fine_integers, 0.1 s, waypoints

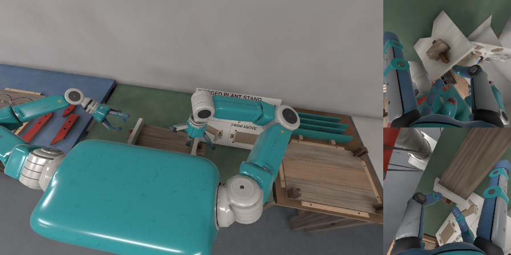R 281 -105 259, 0 14 -99, 97 -25 -3, 31, tips 0 -22 123, 95 0 110, 0 22 123, -95 0 110. L 339 240 195, -4 -75 -66, 100 -4 -1, 29, tips 0 22 123, 97 0 108, 0 -21 123, -94 0 110. Base. Camera -92 -152 878, 57 8 -82, 17 -99 2
28078,-10464,25915,-24013,-18496,-1347,3067,0,-2202,12345,9521,0,10951,0,2205,12328,-9507,0,10964,33912,23993,19525,17626,16950,-8050,2902,0,2168,12287,9652,0,10831,0,-2074,12266,-9444,0,11019,0,0,0

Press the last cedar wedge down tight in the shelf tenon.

28142,-10415,25905,-23956,-18429,-1410,3083,0,-2282,12359,9679,0,10799,0,2219,12337,-9638,0,10838,34099,26439,22725,17702,16750,-7955,2979,0,2201,12283,9775,0,10686,0,-2131,12266,-9678,0,10789,1,4,-9
